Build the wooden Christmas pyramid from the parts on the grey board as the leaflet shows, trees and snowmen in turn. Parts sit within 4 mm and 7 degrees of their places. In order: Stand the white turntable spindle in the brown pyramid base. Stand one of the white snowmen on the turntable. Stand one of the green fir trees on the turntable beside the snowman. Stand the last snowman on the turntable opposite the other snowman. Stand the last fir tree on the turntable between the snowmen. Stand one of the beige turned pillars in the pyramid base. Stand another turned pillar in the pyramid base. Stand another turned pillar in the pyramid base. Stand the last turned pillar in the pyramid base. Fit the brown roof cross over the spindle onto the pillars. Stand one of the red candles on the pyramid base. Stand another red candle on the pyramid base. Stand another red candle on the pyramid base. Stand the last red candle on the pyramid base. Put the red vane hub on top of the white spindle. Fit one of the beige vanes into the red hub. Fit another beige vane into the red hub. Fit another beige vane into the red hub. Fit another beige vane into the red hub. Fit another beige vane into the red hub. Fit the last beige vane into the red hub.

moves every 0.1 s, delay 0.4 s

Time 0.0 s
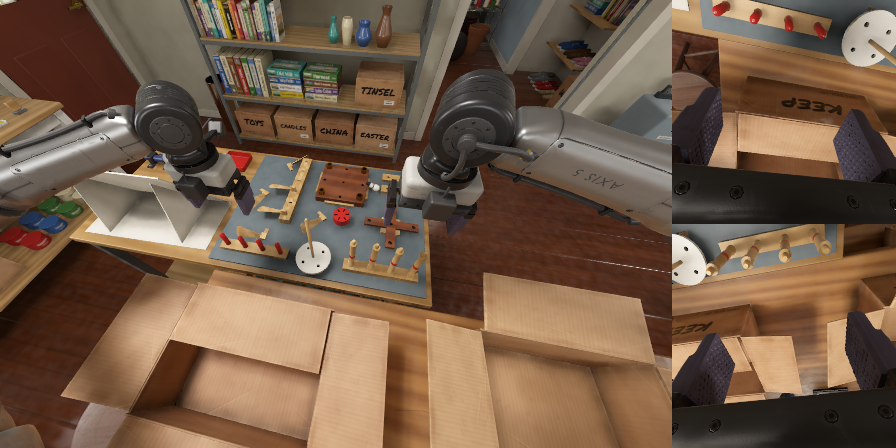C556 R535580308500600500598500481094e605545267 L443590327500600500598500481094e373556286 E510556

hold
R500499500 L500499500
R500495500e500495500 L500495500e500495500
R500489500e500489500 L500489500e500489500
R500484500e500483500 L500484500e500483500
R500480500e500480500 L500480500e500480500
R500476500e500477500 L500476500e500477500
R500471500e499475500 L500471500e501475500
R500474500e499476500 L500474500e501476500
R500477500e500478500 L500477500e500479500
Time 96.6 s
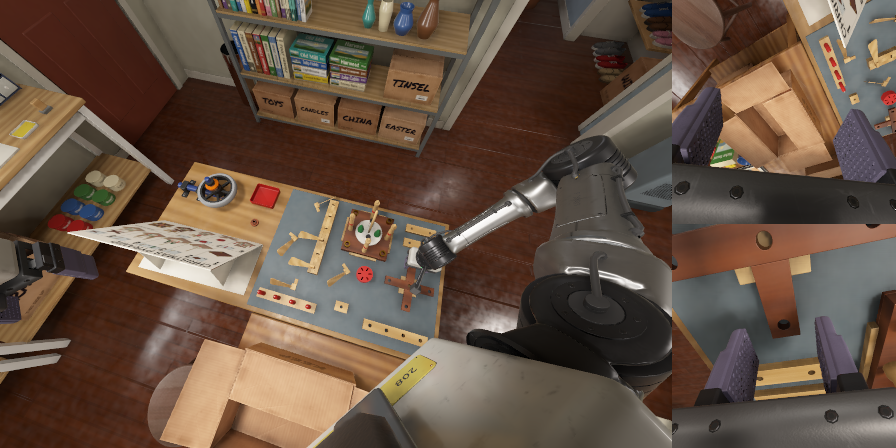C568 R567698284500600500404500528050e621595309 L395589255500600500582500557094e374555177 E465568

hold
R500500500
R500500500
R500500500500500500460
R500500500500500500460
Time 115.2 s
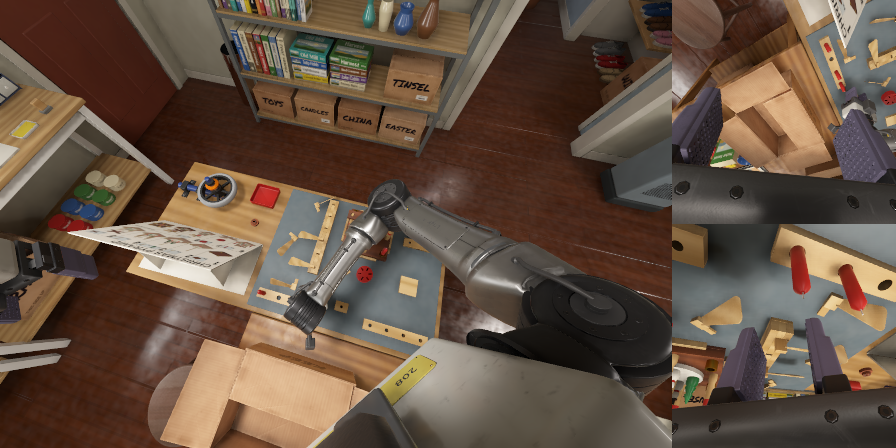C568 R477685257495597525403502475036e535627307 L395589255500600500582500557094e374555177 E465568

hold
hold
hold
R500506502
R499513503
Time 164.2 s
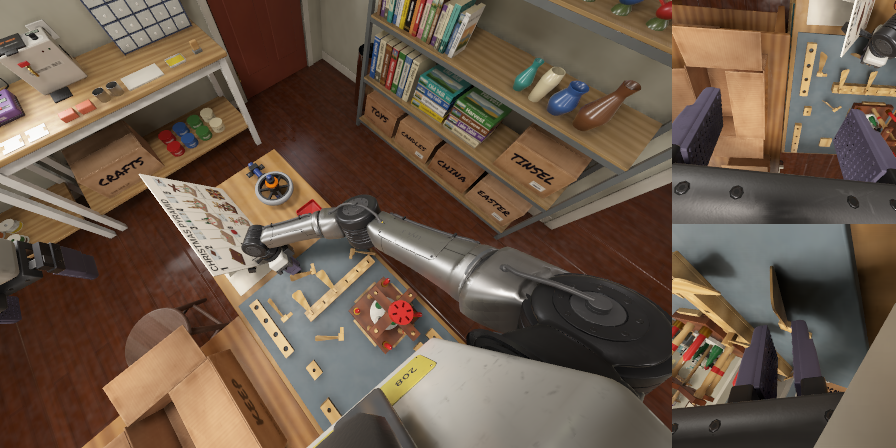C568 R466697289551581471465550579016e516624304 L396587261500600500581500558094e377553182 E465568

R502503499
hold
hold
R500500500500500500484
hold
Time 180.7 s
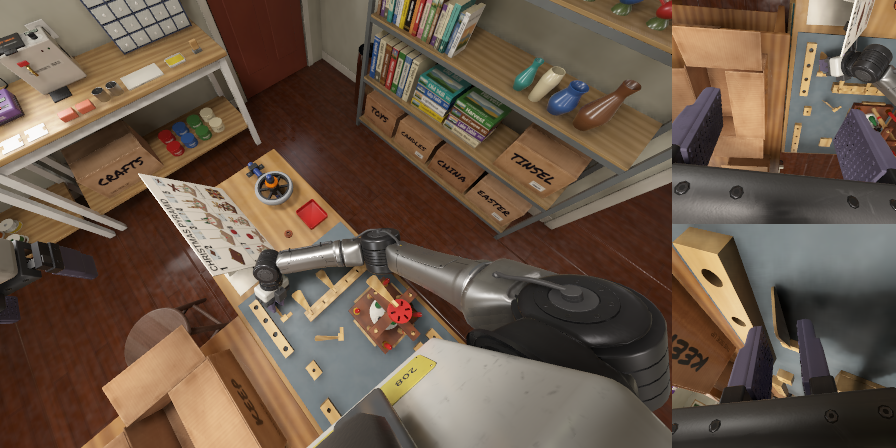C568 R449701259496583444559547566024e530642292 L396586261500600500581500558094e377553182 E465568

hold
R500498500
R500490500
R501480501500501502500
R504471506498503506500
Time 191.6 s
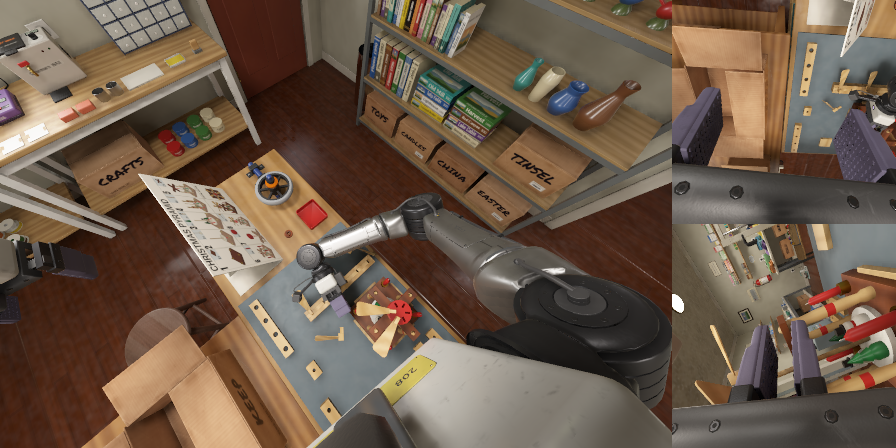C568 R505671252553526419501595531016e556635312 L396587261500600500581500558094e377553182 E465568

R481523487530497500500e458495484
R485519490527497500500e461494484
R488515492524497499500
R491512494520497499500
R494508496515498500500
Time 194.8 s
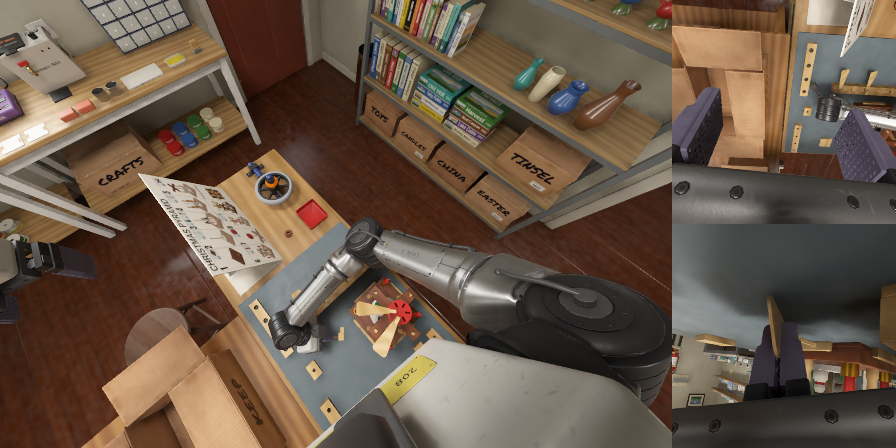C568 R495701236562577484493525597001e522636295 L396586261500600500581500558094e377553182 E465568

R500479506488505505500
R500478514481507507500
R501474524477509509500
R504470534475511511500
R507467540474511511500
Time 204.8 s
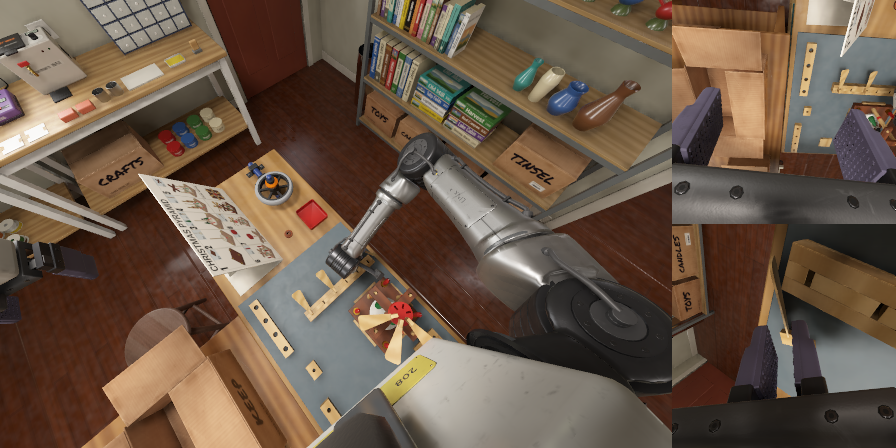C568 R520695305533586538470548417016e552605332 L396587261500600500581500558094e377553182 E465568

R502506503e508507498
R504511505e515513496
R507515507e514512496
R506515507
R505514507
R505512505
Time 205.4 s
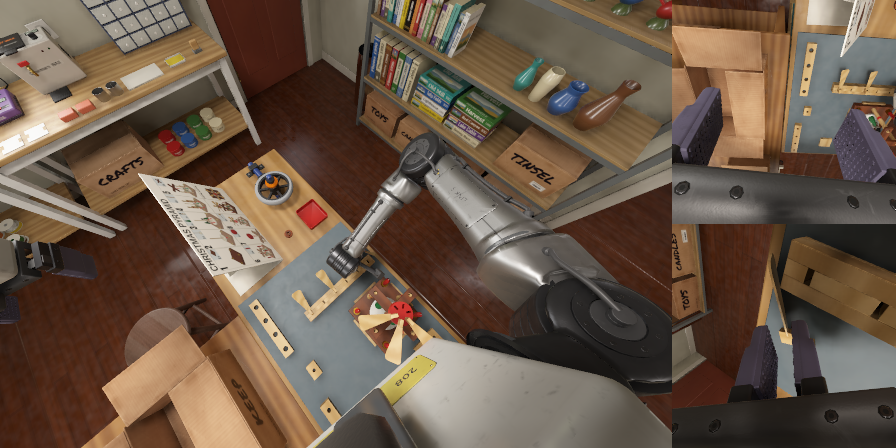C568 R520695305532587538470547417016e553606332 L396586261500600500581500558094e377553182 E465568

R503508503
hold
R500500500
hold
hold
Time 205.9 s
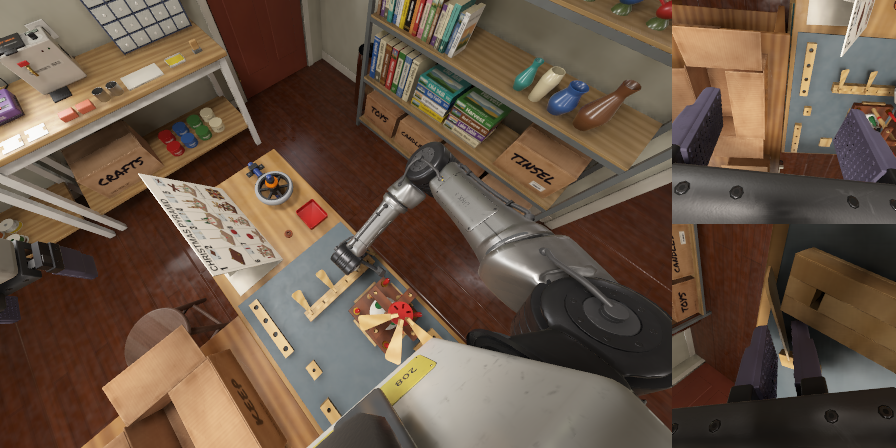C568 R523702308532587538470547417016e557610331 L396586261500600500581500558094e377553182 E465568

hold
hold
hold
hold
R500499500500500500484
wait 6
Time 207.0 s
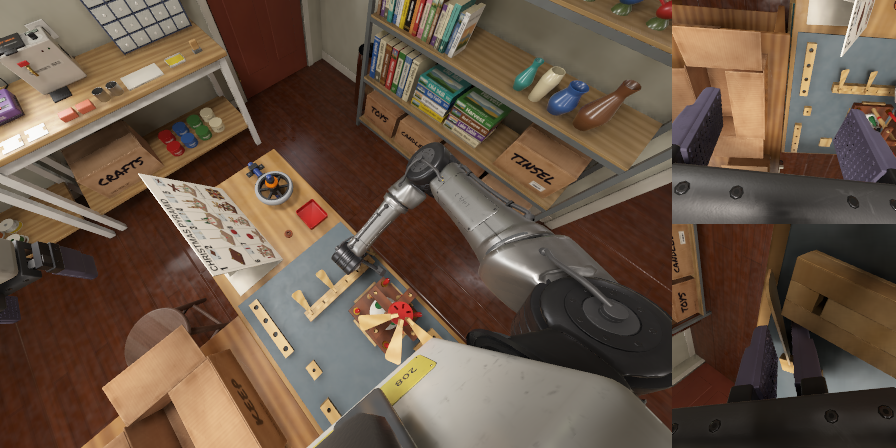C568 R523703309532587538470547417016e557610331 L396586261500600500581500558094e377553182 E465568

hold
R500495500
R500487500499501500500
R500482499496504500500
R501483497491510499500
R502486494487515499500
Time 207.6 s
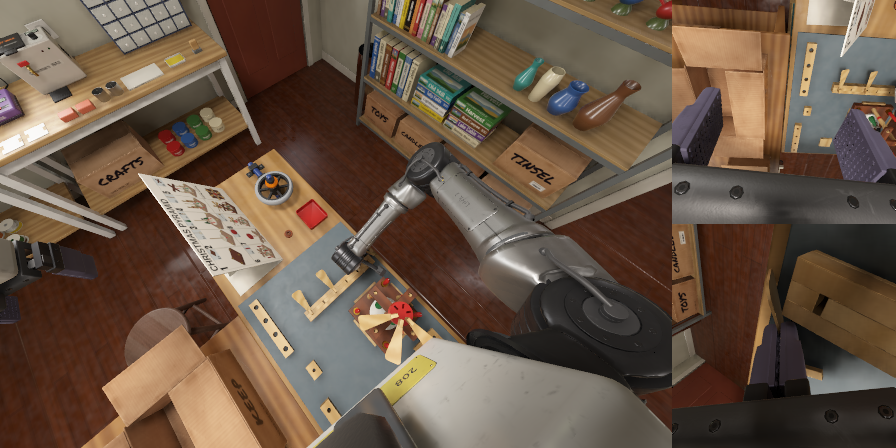C568 R523703309532587538470547417001e557610331 L396586261500600500581500558094e377553182 E465568

R502487492485518498500
R503487490484521497500
R504485488483523495500
R505484486482524493500
R505482484481525491500
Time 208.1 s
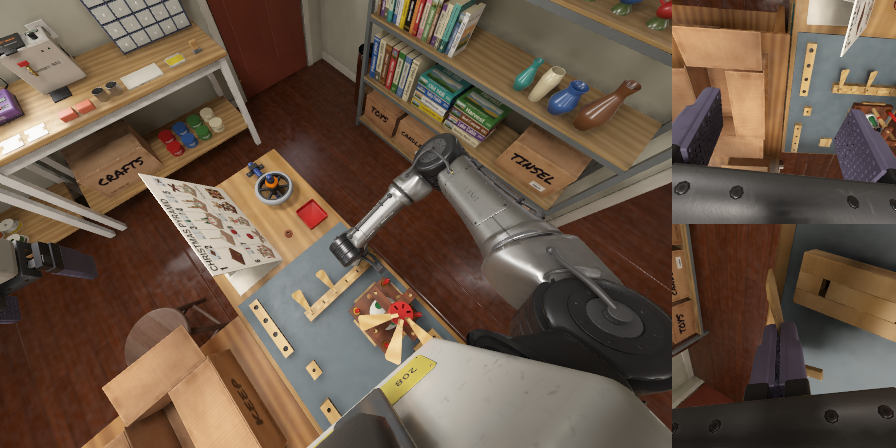C568 R524696308536589528462541417001e562606333 L396586261500600500581500558094e377553182 E465568

R505480482481526490500
R505479481482527488500
R505479480483527486500
R505478480483526485500
R505477480483525484500e514501498
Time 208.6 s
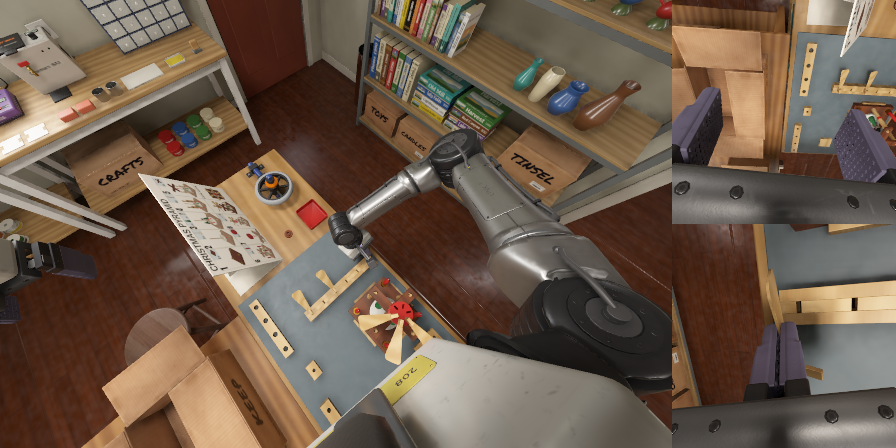C568 R526688301546586480431521431001e569604334 L396586261500600500581500558094e377553182 E465568

R505476481483525483500e514500498
R503475481483525482500
R503474481484525482500
R503474481484524481500
R503473482483523481500
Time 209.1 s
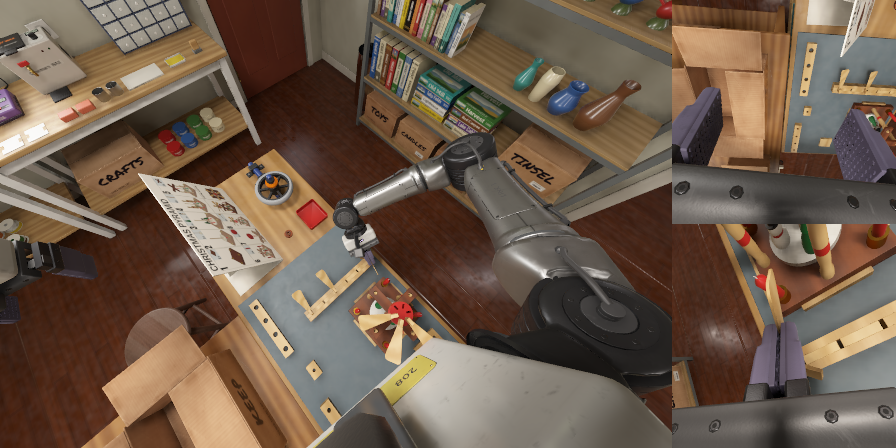C568 R528676291544562435410524462001e577605333 L396586261500600500581500558094e377553182 E465568

R502473483483523481500
R502473483483522480500e526496494
R502472483482522480500e526495493
R501472484481522480500
R501472485481521481500
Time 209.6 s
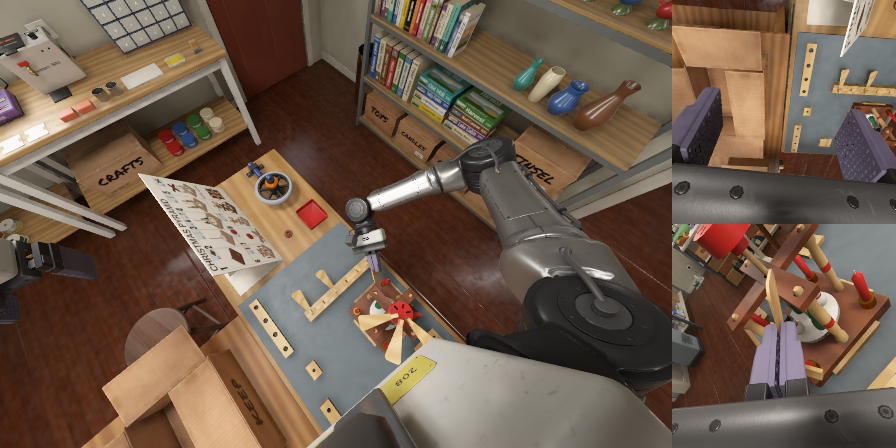C568 R530663281523527406412548492001e587606331 L396586261500600500581500558094e377553182 E465568

R501473486480520482500
R500477488481518484500e533501482
R501483490484515486500e530505480
R501486492486512489500e529509476
R500488493487511491500e530514471
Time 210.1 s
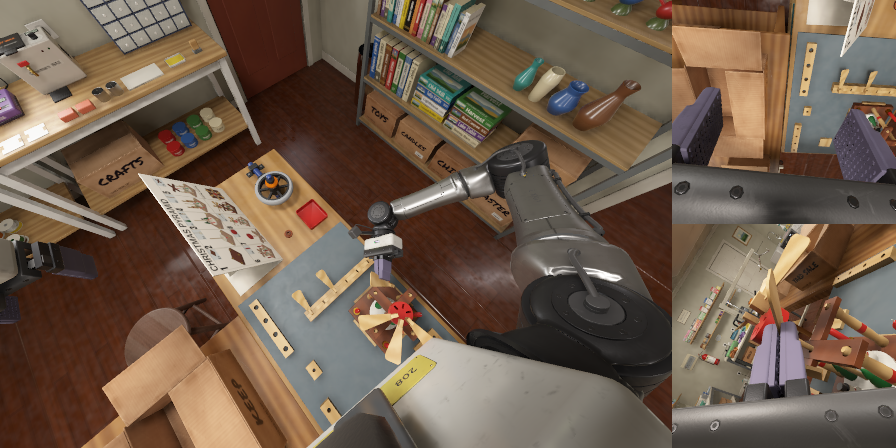C568 R531649273488493401434575503001e602604326 L396587261500600500581500558094e377553182 E465568

R500490493487511492500e530518465
R501492493487510492500e528518463
R501494494487509492500e525517462
R501497495487509493500e521516463
R500499495488509494500e518515464
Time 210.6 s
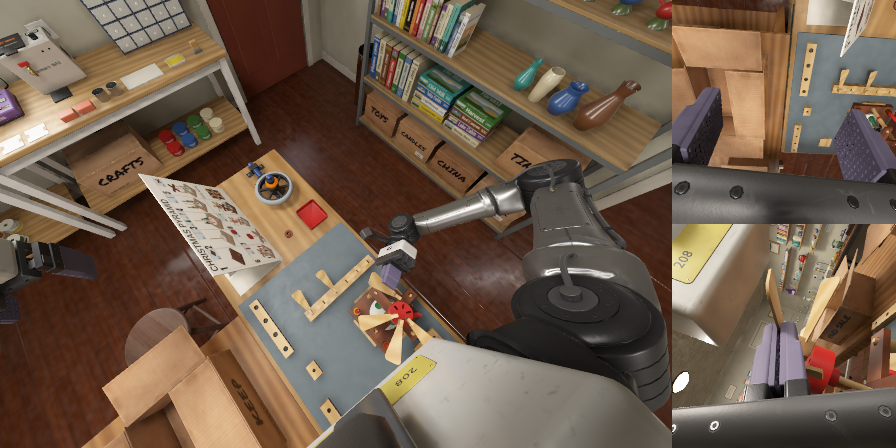C568 R531640268460473413454588494001e617607315 L396587261500600500581500558094e377553182 E465568

R500501496489508495500e515514466
R501504496489507495500e512514467
R501506497490506496500e509512471
R501504498494504498500e505507482
hold
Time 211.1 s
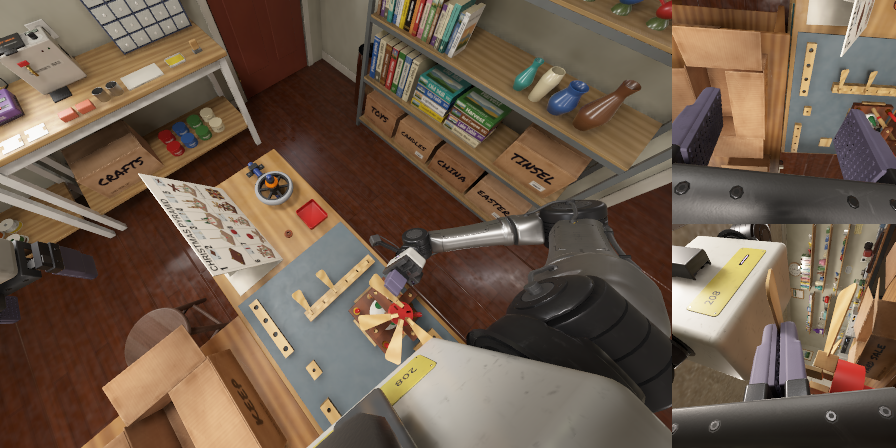C568 R531637265442462428464591481001e630615297 L396586261500600500581500558094e377553182 E465568

hold
hold
R500503500
R500505501500499499500e499505494
R500506501e499506492
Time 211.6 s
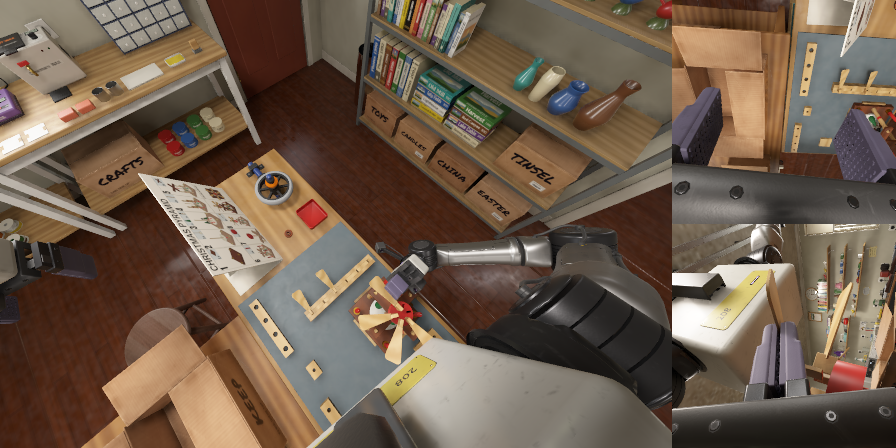C568 R532638264434457439467590472001e634619285 L396586261500600500581500558094e377553182 E465568

R500505501e500506491
R500504501e500506492
R500503500e500505492
hold
R500501500
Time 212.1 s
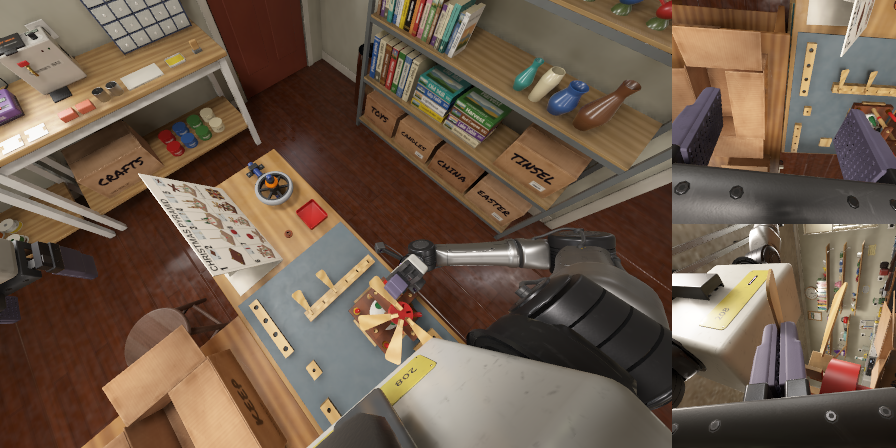C568 R532640264434457438468590472001e634621284 L396586261500600500581500558094e377553182 E465568

hold
hold
R500502501499500501500
R500504501497501501500e498508490
R501505501497501502500e498510486
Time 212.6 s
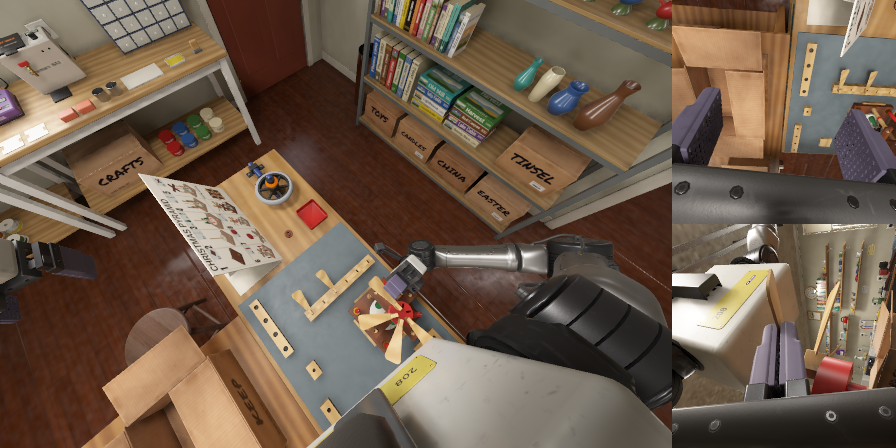C568 R532642264434457438468590472001e633623281 L396587261500600500581500558094e377553182 E465568

R501506500497501502500e498509486
R501507501e497509489
R500507500e497508490
R500505500e498505493
hold
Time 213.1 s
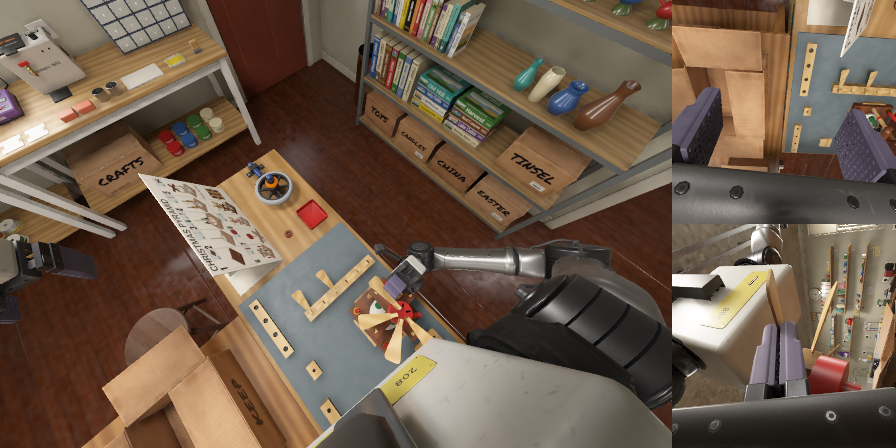C568 R532643265434454440466589470001e633625278 L396587261500600500581500558094e377553182 E465568

hold
hold
R500500500500500500515 L500500500500500500460
L500500500500500500460
L500500500500500500460
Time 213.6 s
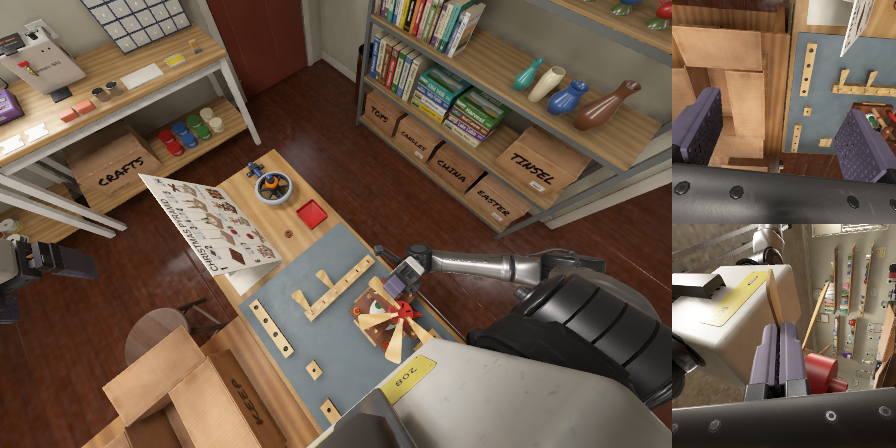C568 R532646265435453441465588468001e632628273 L396586261500600500581500558094e377553182 E465568

L500500500500500500460
L500500500500500500460
L500500500500500500460
L500500500500500500460
hold
hold
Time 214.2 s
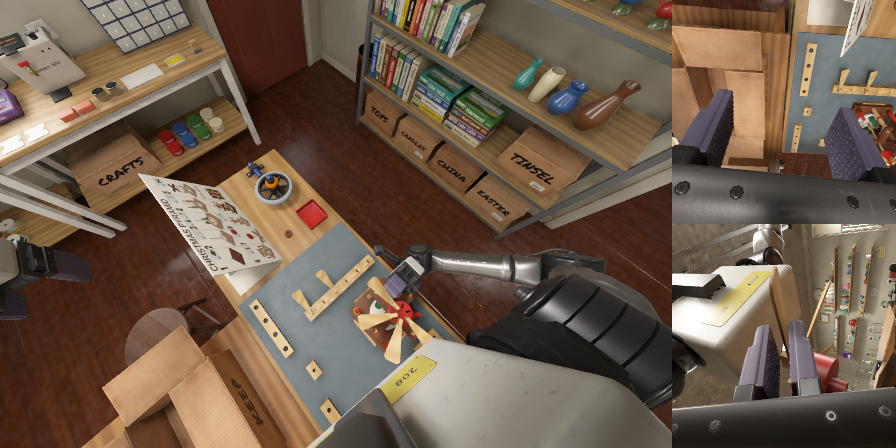C568 R532646265434453441465588468016e632628273 L396587261500600500581500558073e377553182 E465568

hold
hold
hold
R504503503 L503505500500500498500
R510507509e502501493 L509513500501501495500
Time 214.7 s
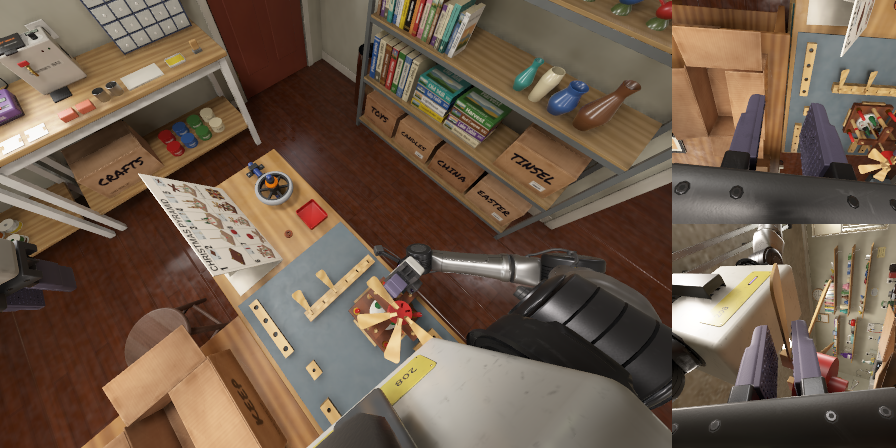C568 R532646265434453441465588468016e632628274 L396587261500600500581500558032e377553182 E465568

R516510515503499499500e503501490 L516526500502501492500
R518511519507498496500e505498492 L523537500503501490500
R519506526514497492500e508490501 L528545500504502488500
R518497535520496489500e512478518 L530547501504502487500
R517489541523495487500e515464535 L530548500503502487500
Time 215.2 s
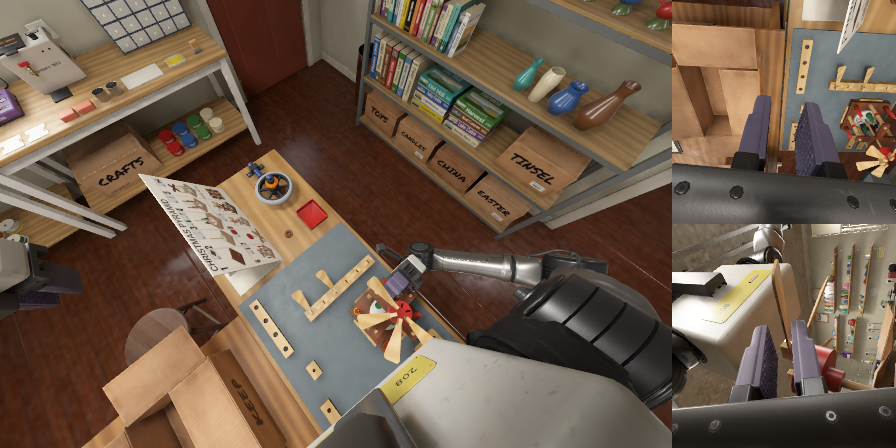C568 R535647267434453441465588469016e632628273 L399590261504600501582496557024e377554182 E465568

R516484546524495486500 L530549501503502487500
R516483547524495486500 L529549500504502487500
R516483547524494487500 L529548499504502487500
R516483548524494487500 L529547499504502487500
R517483548524495487500 L530548500504502486500e503527503
